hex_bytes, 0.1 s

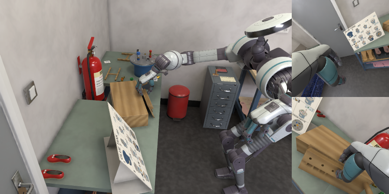R 21 886 1368, -1 100 -1, -98 -1 -21, 28, tips 22 37 151, 30 85 154, 6 86 154. L 448 623 670, 0 100 0, 94 0 33, 40, tips 21 -27 153, 30 -88 155, 6 -88 154. Base. Camera 1006, 2 56 83, 100 -3 0

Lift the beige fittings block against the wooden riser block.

7FA7F57FD800800800C757ED6EA84C80588E82D80084E81C800800800800800800A89800800800800800800800800800800800800
